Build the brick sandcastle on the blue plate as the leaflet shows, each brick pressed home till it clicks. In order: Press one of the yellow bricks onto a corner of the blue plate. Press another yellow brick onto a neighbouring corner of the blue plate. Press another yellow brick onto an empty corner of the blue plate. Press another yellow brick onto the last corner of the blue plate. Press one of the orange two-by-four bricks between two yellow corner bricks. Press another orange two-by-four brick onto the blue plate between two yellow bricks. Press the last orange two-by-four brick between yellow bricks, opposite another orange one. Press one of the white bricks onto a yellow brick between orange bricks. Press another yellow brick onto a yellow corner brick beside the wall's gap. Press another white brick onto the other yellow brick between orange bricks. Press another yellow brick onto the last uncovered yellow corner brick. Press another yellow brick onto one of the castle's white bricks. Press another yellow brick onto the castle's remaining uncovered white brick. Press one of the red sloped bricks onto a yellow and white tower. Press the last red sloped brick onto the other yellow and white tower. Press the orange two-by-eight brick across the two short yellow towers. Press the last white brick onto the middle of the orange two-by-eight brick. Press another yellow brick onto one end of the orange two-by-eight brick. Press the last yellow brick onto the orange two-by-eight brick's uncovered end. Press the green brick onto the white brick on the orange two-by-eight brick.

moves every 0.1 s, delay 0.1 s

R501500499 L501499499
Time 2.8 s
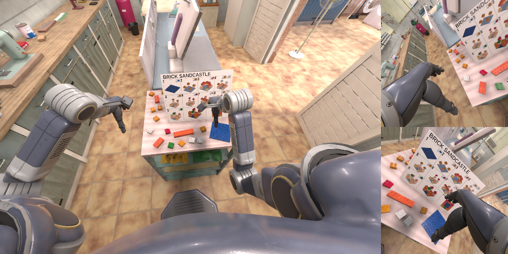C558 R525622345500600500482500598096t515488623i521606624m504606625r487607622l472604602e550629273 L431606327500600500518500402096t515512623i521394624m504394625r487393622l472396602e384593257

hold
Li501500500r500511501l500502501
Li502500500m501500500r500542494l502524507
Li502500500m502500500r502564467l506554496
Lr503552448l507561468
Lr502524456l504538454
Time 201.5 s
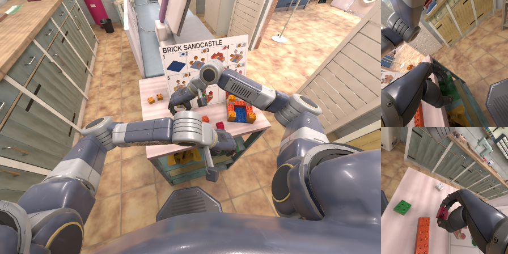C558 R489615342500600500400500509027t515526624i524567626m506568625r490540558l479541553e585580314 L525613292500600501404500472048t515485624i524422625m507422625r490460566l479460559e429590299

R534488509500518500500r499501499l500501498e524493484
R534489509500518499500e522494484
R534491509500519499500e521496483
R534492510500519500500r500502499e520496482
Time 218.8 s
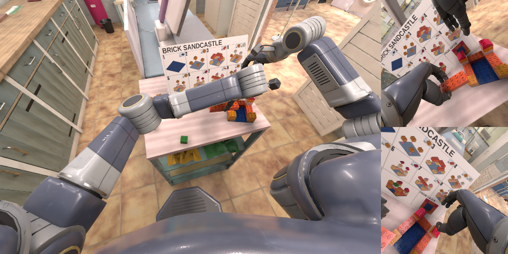C558 R563590374499600501473499596048t514516624i524578626m506578625r490541565l479540559e613567289 L537603344499600500514500401026t515473624i524433626m506433625r490457556l478458551e463572305

R514491502500492499500l500499501 L551506504501510499500e541490485
R508494500500495499500 L547513504501510499500
R503497499500498500500 L534521503501509499500
L520525502501507499500
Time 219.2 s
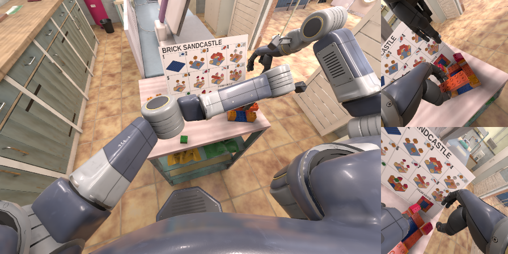C558 R569586375500600501463499593048t514516624i524578626m506578625r490540566l479539560e613566288 L558606346499600500499500400026t515473624i524433626m506433625r490457556l478458551e481567299

L507522501
L500515500
L499507499
hold
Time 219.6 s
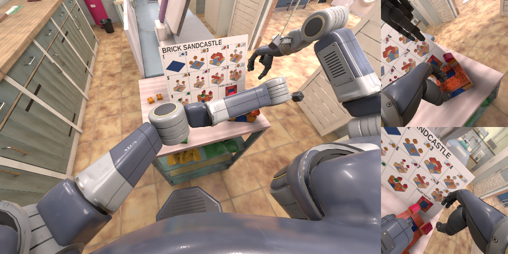C558 R569586375499600501463499593048t514516624i524578626m506578625r490540566l479539560e613566288 L562615347500600500494500400026t515473624i524433626m506433625r490457556l478458551e485570296

hold
hold
L498502499t503464485i498521492m499518492
L498504499t504462484i497522492m499519492
L498505500t504460482i497523491m499521491
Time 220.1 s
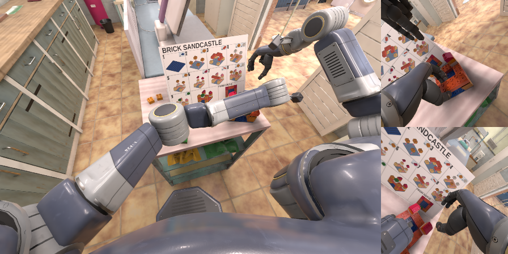C558 R569586375499600501463499593048t514516624i524578626m506578625r490540566l479539560e613566288 L562615347500600500494500400026t515473624i524433626m506433625r490457556l478458551e484571296

L497504501i497522492
L498503502
hold
L501502499
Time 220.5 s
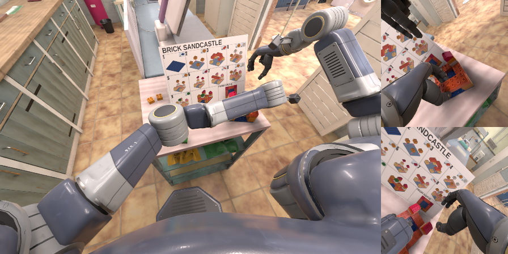C558 R569586375499600501463499593048t514516624i524578626m506578625r490540566l479539560e613566288 L562617348500600501494501400025t514474624i525435625m507433625r490457556l478458551e484571296

L502502497t506461483i496520493m499519492
L500502494
L497502494
L495502497
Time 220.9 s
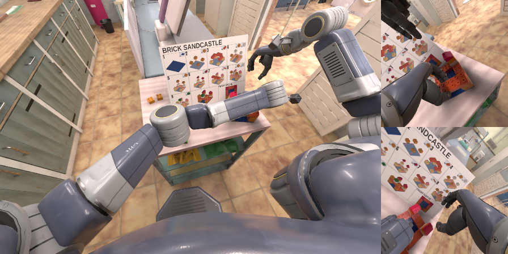C558 R569586375499600501463499593048t514516624i524578626m506578625r490540566l479539560e613566288 L562617347500600501494501400025t514474624i525434625m507433625r490457556l478458551e485571296

L494503500t506463484m498519492
L496507501
L498511500
L498516498
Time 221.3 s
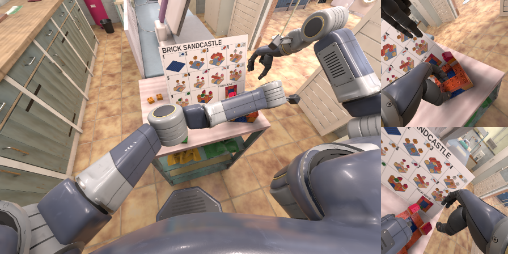C558 R569586375499600501463499593048t514516624i524578626m506578625r490540566l479539560e613566288 L562617347501600501494501400025t514474624i524435625m507433625r490457556l478458551e484572297

L498519498
L497520498
hold
Lt506460483m499519492
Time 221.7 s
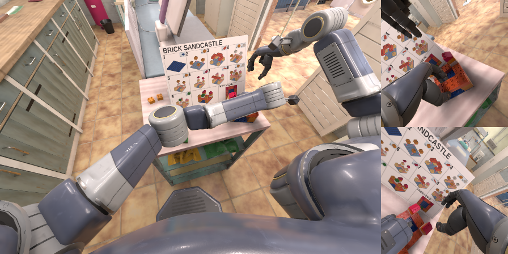C557 R569586375500600501463499593048t514516624i524578626m506578625r490540566l479539560e614566289 L562618348501600502494502400025t513474624i524435625m506434624r490457556l478458551e484573297

hold
L497517498t506459482i497521492
L498508498
L498498498
L498495498
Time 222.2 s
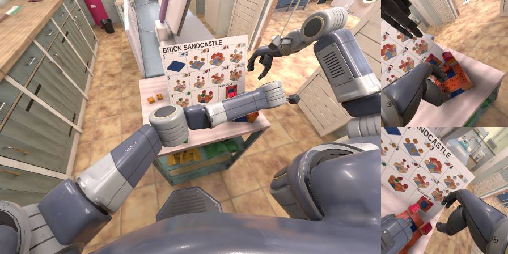C558 R569586375499600501463499593048t514516624i524578626m506578625r490540566l479539560e614566289 L562617347501600501494501400025t513474624i525435625m506434625r490457556l478458551e484572297

L498493497
Lt506460483i496520493e501494501
hold
Lt506462484i496519493m499518492
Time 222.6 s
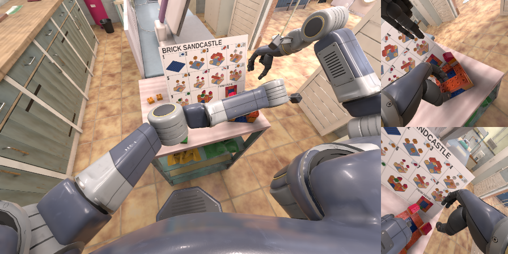C558 R569586375499600501463499593048t514516624i524578626m506578625r490540566l479539560e613566288 L561616346500600500494500400025t513474624i524435625m506433625r490457556l478458551e484571297

hold
hold
L500501498500497500500
L501502498500495500500
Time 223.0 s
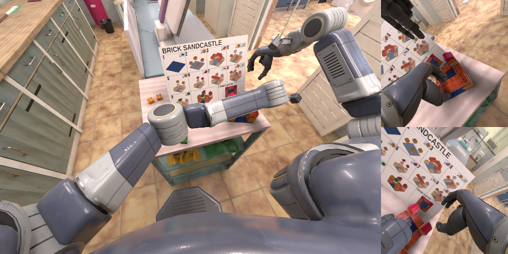C558 R569586375499600501463499593048t514516624i524578626m506578625r490540566l479539560e613566288 L561616346500600500495500400025t514474624i523434625m506433625r490457556l478458551e484571296

L500503499
L498504501500499500500
L497504502
L499501501
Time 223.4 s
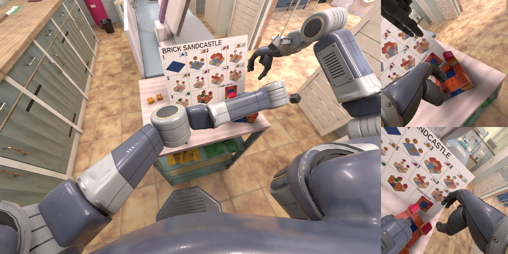C558 R569586375499600501463499593048t514516624i524578626m506578625r490540566l479539560e613566288 L562617347500600500499500400025t514474624i523434625m506434625r490457556l478458551e485571295

L501501499
L502502496
L501502494
L498502494
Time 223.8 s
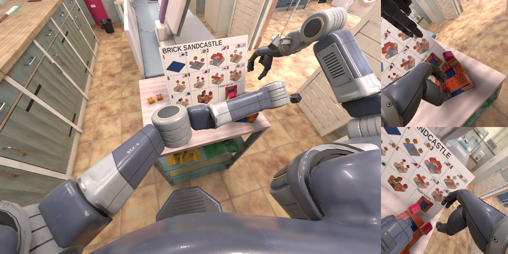C558 R569586375499600501463499593048t514516624i524578626m506578625r490540566l479539560e613566288 L562617347500600500499500400025t514474624i523434625m506433625r490457556l478458551e486571295

L495502497
L494502500t504462484
L496506501
L498511500
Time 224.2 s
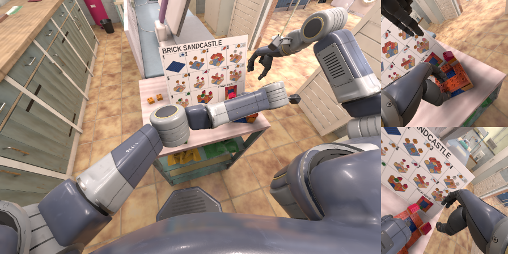C558 R569586375499600501463499593048t514516624i524578626m506578625r490540566l479539560e613566288 L561617347500600500499500400025t513474624i523434625m506434625r490457556l478458551e485572296

L498515498
L498519498
L498519498t506461483i498521493m500519493
L498519498t507459482m500519492
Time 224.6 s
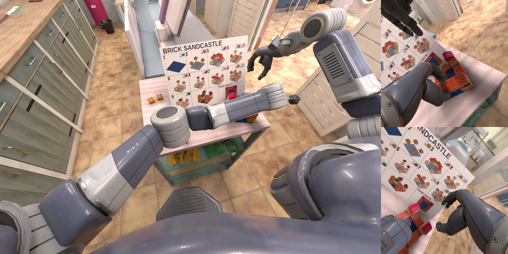C557 R569586375500600501463499593048t514516624i524578626m506578625r490540566l479539560e614567289 L562618348501600502499502400025t513474624i522435625m506434624r490457556l478458551e486572296

hold
hold
L499508498
L499498498
L499495498
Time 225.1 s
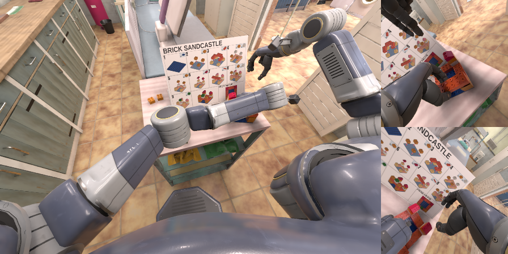C557 R569586375499600501463499593048t514516624i524578626m506578625r490540566l479539560e614567289 L562618347501600501499501400025t514474624i523434625m507434624r490457556l478458551e486572296

L499493498
Lt506461483i498520492
Lt506462484m498518492
hold
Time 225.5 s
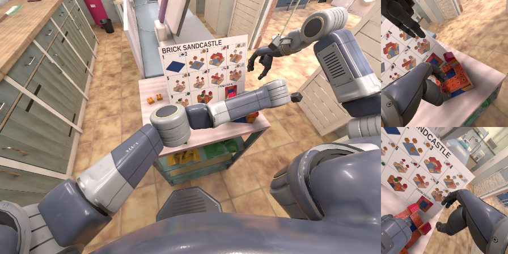C558 R569586375499600501463499593048t514516624i524578626m506578625r490540566l479539560e613566288 L561616346500600500499500400025t514474624i523434626m507433625r490457556l478458551e485571295

Lt506463485i497519494m499518493
hold
L499501498
L499502497
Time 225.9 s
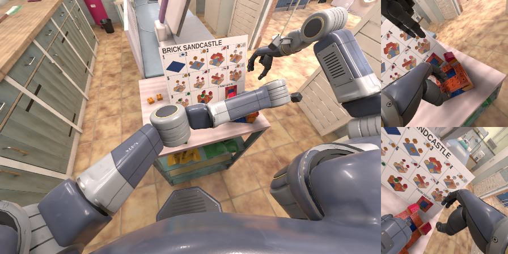C558 R569586375499600501463499593048t514516624i524578626m506578625r490540566l479539560e613566288 L561616346500600500499500400025t514474624i524434626m506433625r490457556l478458551e485571295

L498504499t505464486i497519493m499517492
L497505501t505466487i497518494m499517493
L497503502t504466487m499516493
L498501501i498517494
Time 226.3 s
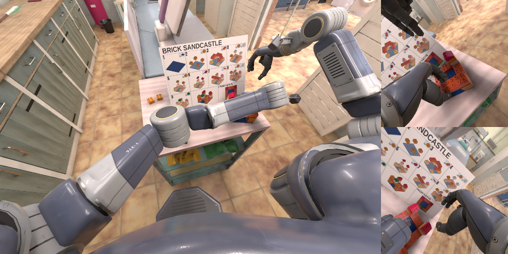C558 R569586375499600501463499593048t514516624i524578626m506578625r490540566l479539560e613566288 L561617347500600500499500400025t514474624i524435626m507434625r490457556l478458551e485572295

L501501499t504467488
L502501496
L501501494
L498501494
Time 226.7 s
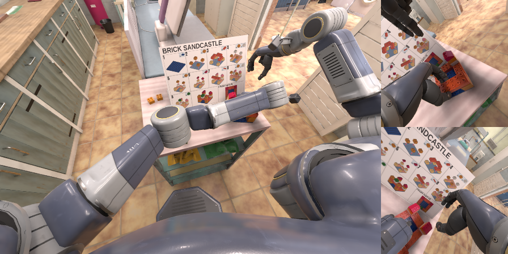C558 R569586375499600501463499593048t514516624i524578626m506578625r490540566l479539560e613566288 L562617347500600500499500400025t514475624i524435626m507434625r490457556l478458551e486572295

L495501497
L494502500t505465487
L496506501
L499510499
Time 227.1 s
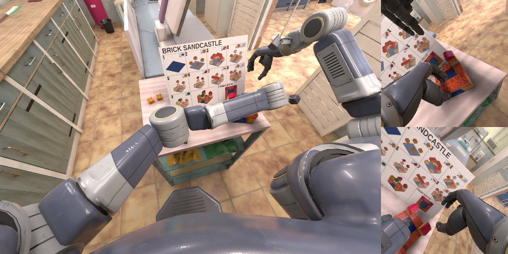C558 R569586375499600501463499593048t514516624i524578626m506578625r490540566l479539560e613566288 L561617346500600500499500400025t514475624i524435625m507434625r490457556l478458551e484572296

L499514498
L499518497t506464486i497517494m498516493e500504499
L499516498t506463485i497518494m498517493
Lt506462484i497519493
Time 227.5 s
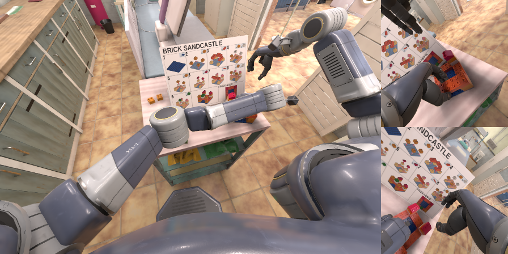C558 R569586375499600501463499593048t514516624i524578626m506578625r490540566l479539560e614567289 L561619347501600501499501400025t513475624i524435625m507434624r490457556l478458551e485573297

Lt507459482i497520492m499519492
hold
L498514498499500501500t505468488i498515495m500515494
L498507498t502489498i500505499m501505499
L499500499500500500500t500501500i500499500m500499500
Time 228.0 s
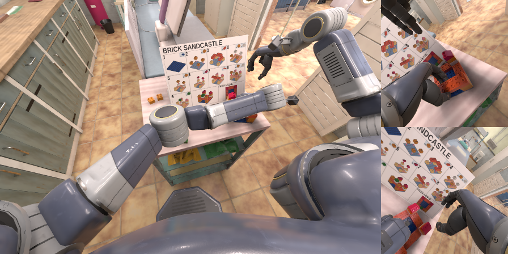C557 R569586375499600501463499593048t514516624i524578626m506578625r490540566l479539560e614566289 L561619347501600501499501400025t512475624i523435625m505434624r490457556l478458551e485572297

L499499499t500502500i500498500m500498500
L499499498t500502500i500497500m500497500
L499498497t500503500i500496500m500496500
L499496498t502504500i500494500m500495500r500502504l501502502
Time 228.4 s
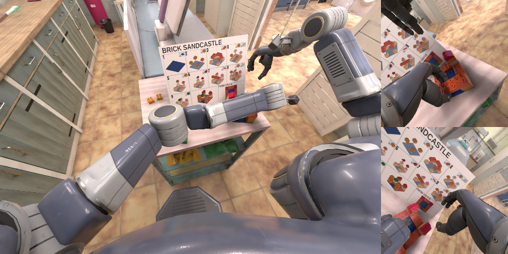C558 R569586375499600501463499593048t514516624i524578626m506578625r490540566l479539560e613566288 L561618346500600501499501400031t512478624i524433625m506432625r490457556l478458551e484572296

L499490498t502502500l500501503
L499485499t502494500i500504500m501503500r500503510l501502508
L499486499t501494500i500504500m500504500
L499489498t501495500i500504500
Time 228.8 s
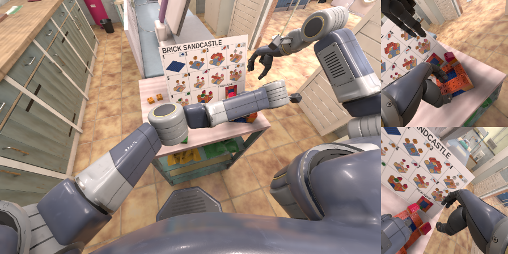C558 R569586375499600501463499593048t514516624i524578626m506578625r490540566l479539560e613566288 L561615346500600501499501400036t514480624i524428625m506428625r490459561l478460555e484571296

Lt500496500i500504500m500504500
L498498498i500504500m500504501
L498499499499500501500t500497500i500504500
L498499499t500496500i500505500m500504500
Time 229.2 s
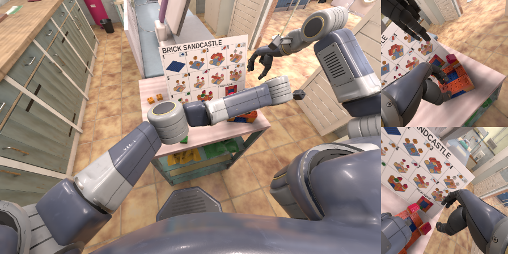C558 R569586375499600501463499593048t514516624i524578626m506578625r490540566l479539560e613566288 L561612346501600501499501400024t515473624i524435625m506433625r490460566l479461560e484569297

L499499498m500505500
Lt500496500i500505500m500505500
L499500498t500496500i500505500m500505500
L499501499t500496500i500505500m500505500
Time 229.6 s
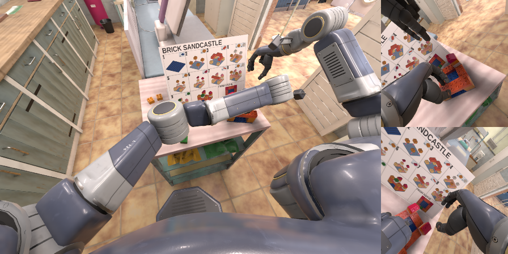C558 R569586375499600501463499593048t514516624i524578626m506578625r490540566l479539560e613566288 L560612346500600500499500400015t515469624i524440625m506439625r490460566l479461560e484569297

L499502499t500496500i500505500m500505500
L499503499t500496500i500505500m500505500
L499505498t500496500i500505500m500505500
L498507498t500496500i500504500m500505500
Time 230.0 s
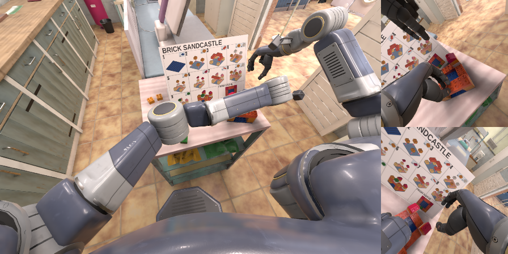C558 R569586375499600501463499593048t514516624i524578626m506578625r490540566l479539560e613566288 L561613346500600500499500400004t515464624i524446626m506445626r490460566l479461560e484570296

L498510497t500496500
L499515495t500496500
L499519494t500495500
L499523494t502485495i498507497m499507496r500499499l500500499
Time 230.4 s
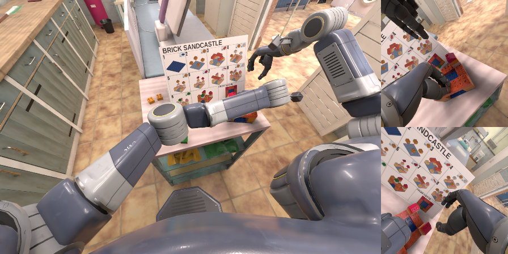C558 R569586375499600501463499593048t514516624i524578626m506578625r490540566l479539560e614566289 L561614347501600502499502400000t515461625i524450626m506449626r490460566l479461560e484571297

Lt504473487i496514493m499513492r500500497l500500497
Lt505467482i495517491m499515490
Lt506464478i494519490m499518489r500500497
Li494517491r500500497l501499498
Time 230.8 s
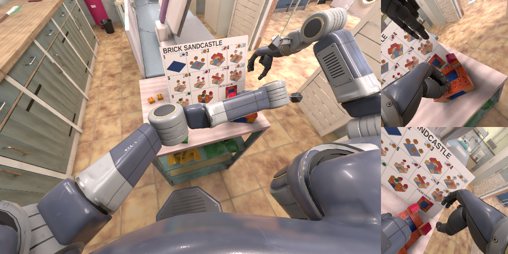C558 R569586375499600501463499593048t514516624i524578626m506578625r490540566l479539560e614567289 L561614347501600504499504400000t514454623i524452624m505452624r490460564l479461557e484571297

L498521492m499516489r500500497l501499498
L499513495498500501500t506468480r500500497l501499498
L499505498500500500500t505473484i495514493m499513491r500500497l500500498
L500500499l500500498
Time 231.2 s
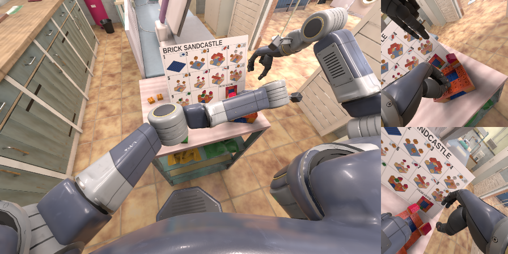C558 R569586375499600501463499593048t514516624i524578626m506578625r490540566l479539560e614566289 L561614347502600503499503400000t515453622i524452624m506453624r490460561l479460555e484571297

L500496499t504475486i495512494m499512493r500499497l500500498
L499490499t502482490i497509496m499509495l500499498
L497485499t502486493i497507497m499506497
L494484498500501500500t500498497i498498500m499497500r500500501l500500501e497492504
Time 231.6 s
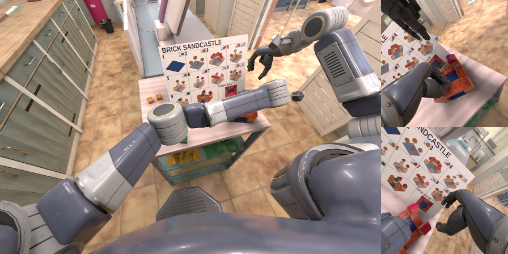C558 R569586375499600501463499593048t514516624i524578626m506578625r490540566l479539560e613566288 L561612347501600503499503400000t516452622i526454624m506452624r490459557l479459552e483571297

R498499498 L490485497500502500500t499519501i501484502m499482502r500501504e490494507
R492501497500498500500 L475487493500504500500t499533503i502472503m500469503r500501508l500501504e472501515
R484503494500497500500 L459489489500506500500t499534503i501472502
R470505490500494500500 L448493487500507500500t499520501i500482500m499483501
